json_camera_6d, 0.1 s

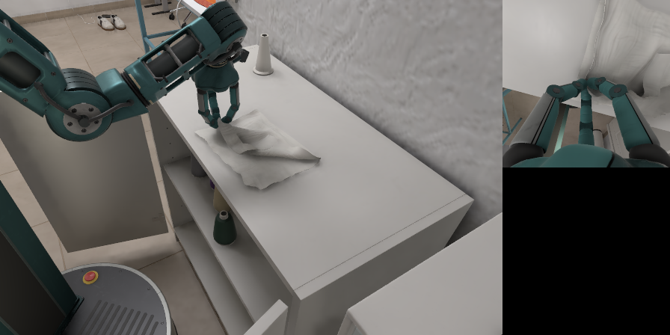R -75 -108 797, -1 74 68, 36 63 -68, 0, tips 0 -7 154, 9 5 154, -7 4 155. Camera 1287, 1 -74 -67
{"arm": {"position": [-0.075, -0.108, 0.797], "rotation": [0.932, -0.239, 0.274, 0.363, 0.631, -0.685], "gripper": 0.000, "thumb": [0.000, -0.007, 0.154], "index": [0.009, 0.005, 0.154], "middle": [-0.007, 0.004, 0.155]}}

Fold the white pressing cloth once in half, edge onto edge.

{"arm": {"position": [-0.076, -0.107, 0.798], "rotation": [0.928, -0.241, 0.285, 0.373, 0.627, -0.684], "gripper": 0.000, "thumb": [0.000, 0.001, 0.150], "index": [-0.001, -0.001, 0.149], "middle": [0.004, -0.002, 0.148]}}
